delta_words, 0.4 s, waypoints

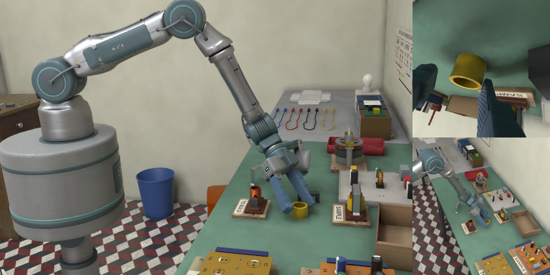R 238 506 1053, 40 67 -62, 84 1 55, 59. Camera 540, -2 28 96, 100 6 0

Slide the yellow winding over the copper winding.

R right 0 close 30
